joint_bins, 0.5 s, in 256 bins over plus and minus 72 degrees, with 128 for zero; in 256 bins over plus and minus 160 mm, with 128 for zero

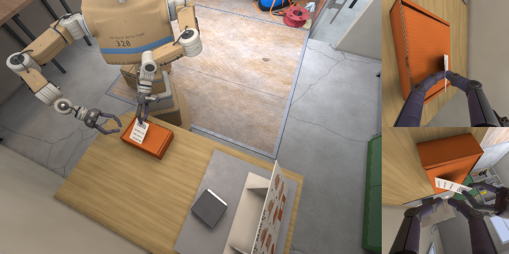R joints 92 49 -98 90 -30 21 10, 527 -160 1022, 32 75 -58, -74 58 34, 9, tips 0 -13 146, 0 12 146. L joints 97 1 -103 95 -52 -43 -37, 508 -48 999, 71 -34 -61, 49 -37 79, 0, tips 0 6 145, 0 -6 146. Torso joints 518. Base. Camera 1003 132 1833, -44 6 -90, 21 98 -4

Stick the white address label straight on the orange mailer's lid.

128 128 128 128 128 128 128 18 128 128 128 128 128 128 132 117 134 104 110 160 122 0 128 128 128 128 128 128 128 128 128 128
